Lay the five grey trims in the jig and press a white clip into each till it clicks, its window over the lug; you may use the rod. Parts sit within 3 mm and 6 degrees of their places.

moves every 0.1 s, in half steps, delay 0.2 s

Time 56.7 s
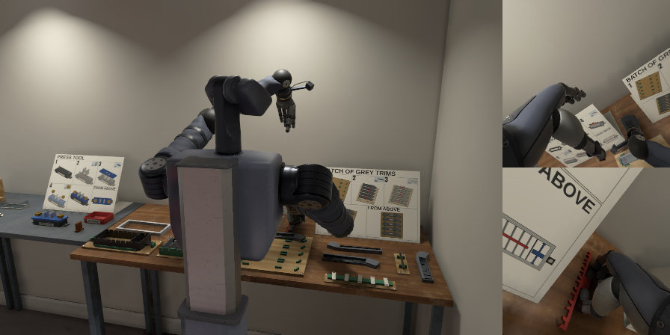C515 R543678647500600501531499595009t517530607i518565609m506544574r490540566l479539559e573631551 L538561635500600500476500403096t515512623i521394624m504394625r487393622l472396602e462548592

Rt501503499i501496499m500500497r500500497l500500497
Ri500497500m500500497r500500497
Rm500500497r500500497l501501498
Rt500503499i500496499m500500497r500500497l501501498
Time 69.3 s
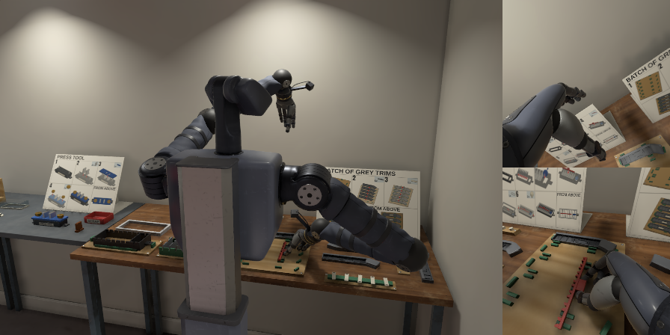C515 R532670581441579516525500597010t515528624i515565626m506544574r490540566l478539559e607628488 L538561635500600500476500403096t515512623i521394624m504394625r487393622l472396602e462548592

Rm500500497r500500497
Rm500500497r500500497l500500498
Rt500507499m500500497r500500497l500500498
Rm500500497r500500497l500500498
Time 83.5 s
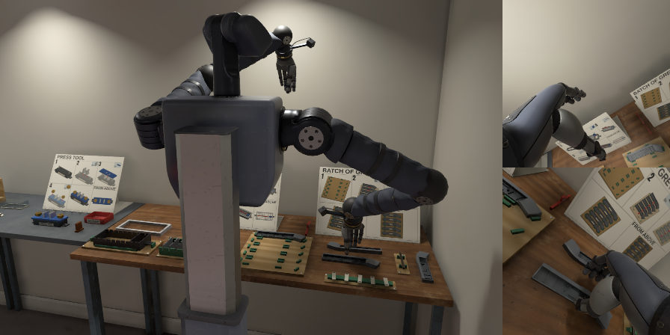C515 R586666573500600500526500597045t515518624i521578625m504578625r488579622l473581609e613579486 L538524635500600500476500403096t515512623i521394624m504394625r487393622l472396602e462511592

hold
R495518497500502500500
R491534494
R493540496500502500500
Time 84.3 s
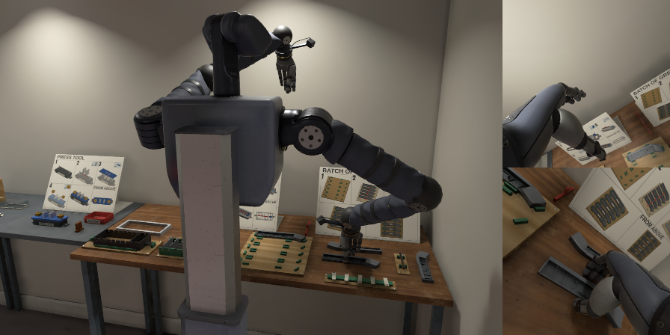C515 R585673572500600500528500596047t515515624i521578625m504578625r488579622l473581609e611584487 L538524635500600500476500403096t515512623i521394624m504394625r487393622l472396602e462511592

hold
Rt500504500i500496500m500496500r500496500l500496500
Rt500512500i500488500m500488500r500488500l500488500
Rm500488500r500488500l500488500
Rt500511500i500493500m500495500r500495500l500495500
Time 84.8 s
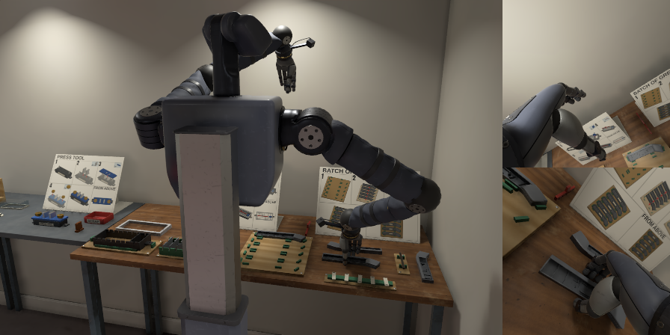C515 R585674572500600500528500596045t515516624i521577625m504576625r488577622l473578609e610584487 L538524635500600500476500403096t515512623i521394624m504394625r487393622l472396602e462511592

Rt500501500i500499500l500495500
Rt500508498i500496499m500499499r500498499
Rt501514496i500492498m500496498
Rt501518495i500491497m500495498
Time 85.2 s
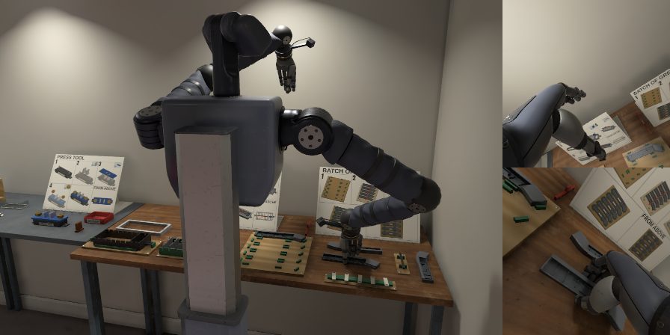C515 R585674572500600500528500596033t515521625i521570626m504569626r488570622l472567609e610584487 L538524635500600500476500403096t515512623i521394624m504394625r487393622l472396602e462511592

R498498500
R498476500t500518496i499489498m500494499l500499500
R495450503
R478438515
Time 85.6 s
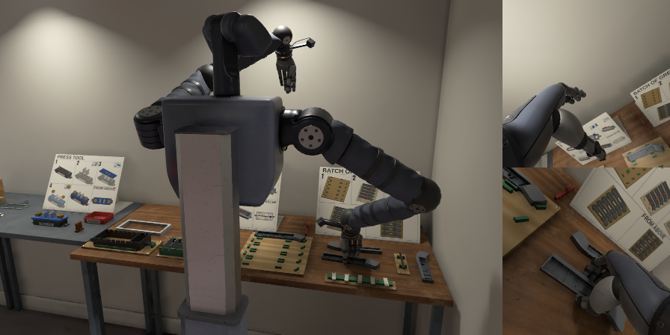C515 R585673572500600500528500596031t516523624i521569625m504569625r487570622l472566609e610584487 L538524636500600500476500403096t515512623i521394624m504394625r487393622l472396602e462511592

R451442525
R422460541500498502500
R404480551500496500500e469558554
R394494557500496500500
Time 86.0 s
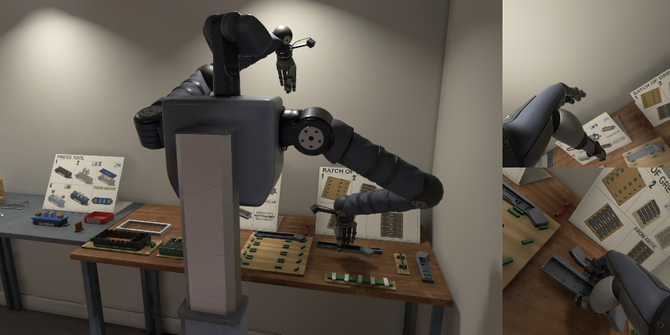C515 R575661577500600500527500596031t515523624i520569626m503568626r487569622l472565609e611584490 L538524635500600500476500403096t515512623i521394624m504394625r487393622l472396602e462511592

R393498561500496500500
R392500559500496500500
R392500557500496500500
R392498559500496500500e426548577
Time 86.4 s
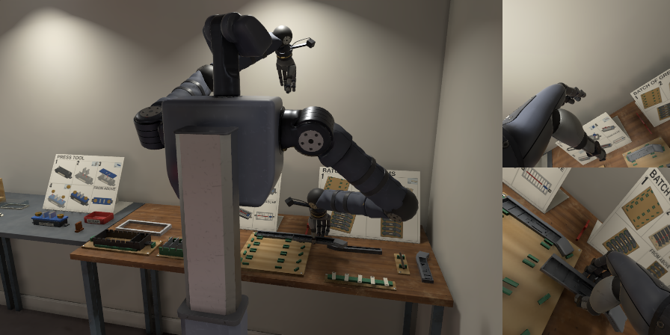C515 R552660590500600500524500597031t515523624i520569626m503568626r487569622l472565609e599600504 L538524636500600500476500403096t515512623i521394624m504394625r487393622l472396602e462511592

R394500559500496500500e424538579
R399504554500496500500e422532570
R411510547e425526558
R436520534
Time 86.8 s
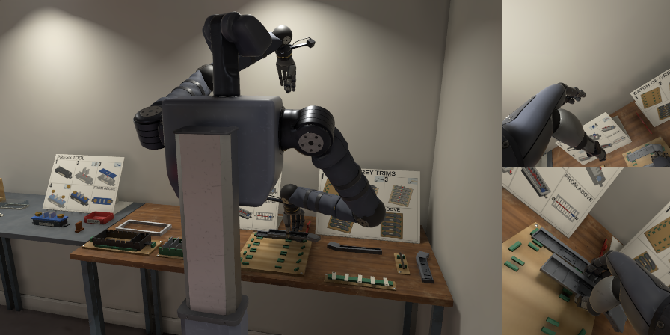C515 R530661602500600500522500598031t515523624i520569626m503568626r487569622l472565609e582609520 L538524636500600500476500403096t515512623i521394624m504394625r487393622l472396602e462511592

R463528518
R484522507502498500500
Rt499518496i500490497
R502500499500500500500
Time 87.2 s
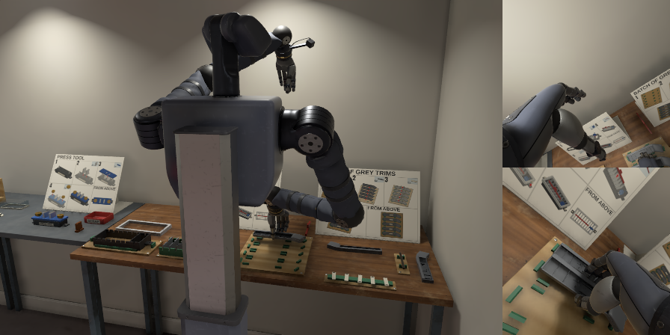C515 R520665607500600500521500598031t515523624i520569626m503568626r487569622l472565609e573612525 L538524636500600500476500403096t515512623i521394624m504394625r487393622l472396602e462511592

hold
hold
R500512498
R500524498
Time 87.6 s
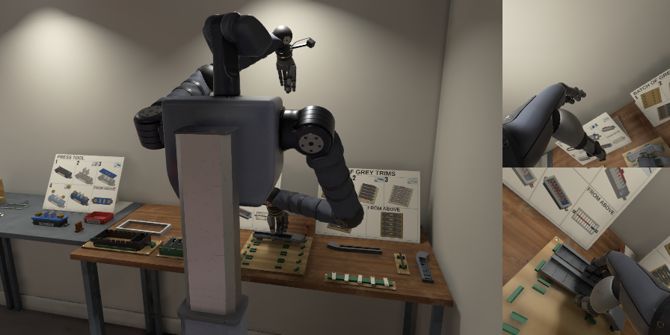C515 R520665607500600500521500598031t514522624i521568625m503568626r487570622l472565609e573612525 L538524636500600500476500403096t515512623i521394624m504394625r487393622l472396602e462511592

R500528498
R500522500
R500514500
hold
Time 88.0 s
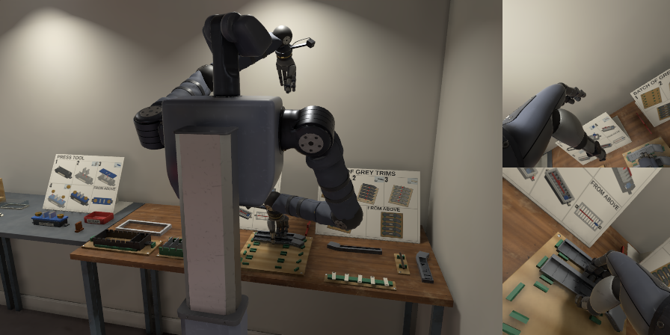C515 R521670606500600500521500598031t514522624i521568625m503568626r487570622l472565609e572612524 L538524635500600500476500403096t515512623i521394624m504394625r487393622l472396602e462511592

hold
Rt500514497i500493499m501496499r500498500
Rt500505499i500498499m500499499r500499500
Rt500499500i500501500m500501500r500501500l500501500
Rt500498500i500502500m500502500r500502500l500503500
Rt500497500i500503500m500503500r500504500l500504500
Rt500496500i500504500m500504500r500505500l500505500
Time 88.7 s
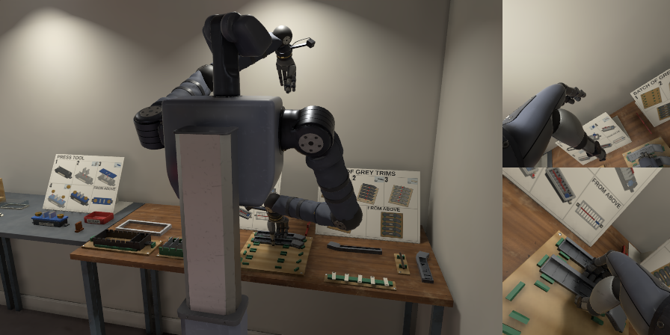C515 R520671606500600500521500598034t515520625i521570625m504569625r487571622l472566609e572613524 L538524635500600500476500403096t515512623i521394624m504394625r487393622l472396602e462511592

Rt500495500i500507500m500507500r500505500l500512500
Ri500507500m500506500l500510500
Ri500506500m500506500
Rt501501500i500504500
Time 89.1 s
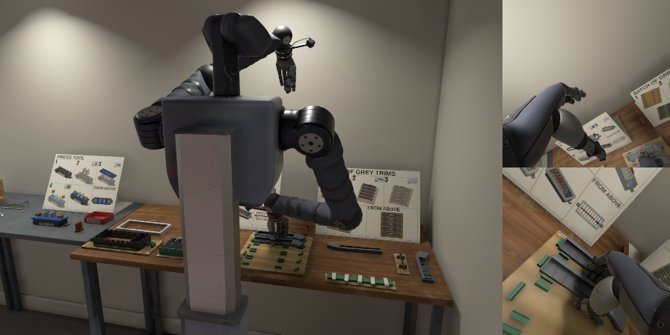C515 R520671606500600500521500598042t514516624i521574625m504573625r487576622l472575610e572613524 L538524635500600500476500403096t515512623i521394624m504394625r487393622l472396602e462511592

R501496502i500501500m500505501
R504472501i500498500m501506501
R515446499t500501500
R551446494m500499500e551476492
